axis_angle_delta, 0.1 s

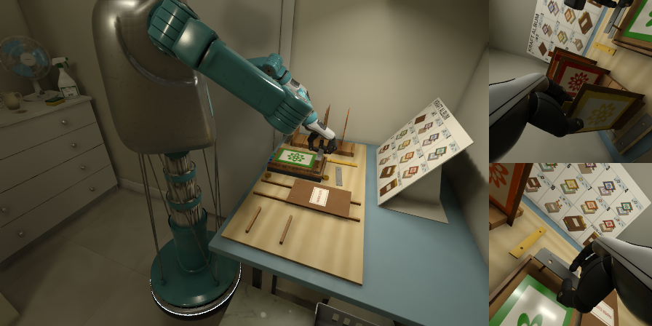R 512 -189 88, 1 1 -100, 72 -70 0, 9, tips 18 30 107, 18 63 108, 6 45 63. L 552 74 183, 30 30 -91, -73 68 -1, 15, tips 15 -32 125, 21 -62 126, 4 -62 126. Base. Camera -18 -857 540, 27 81 -52, 95 -32 -1

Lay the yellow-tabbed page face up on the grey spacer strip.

right position: 0.1 0.0 -0.1; gripper: 0.0; thumb: 0.0 0.3 -0.2; index: 0.1 -0.4 -0.2; middle: 0.0 0.0 0.0
left position: 0.1 -0.1 0.0; gripper: 0.7; thumb: 0.0 -0.6 0.0; index: 0.0 0.6 0.0; middle: 0.0 0.5 0.0
base: 0.0 0.0 0.0
